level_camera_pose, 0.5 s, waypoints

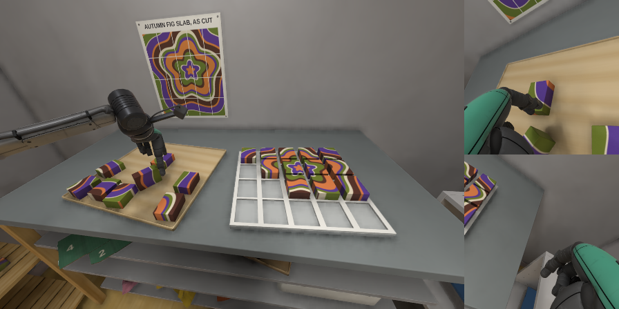R 471 164 134, 0 100 0, 31 0 95, 40, tips 15 9 124, 15 84 125, 6 44 74, -9 40 66, -21 39 60. L -237 288 443, 0 100 0, 34 0 -94, 96, tips 15 12 123, 23 -105 125, 6 -105 125, -10 -40 66, -21 -39 59. Base. Head 18 21. Camera 390, -3 53 85, 100 6 0
R618541284500600500531500595040t500500500i500500500m500500500r500500500l500500500 L441572361500600500534500406096t500500500i500500500m500500500r500500500l500500500 B500500500 E500500

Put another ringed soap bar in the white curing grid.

L439572360486599505517508402090t500493502i500504501m500505500
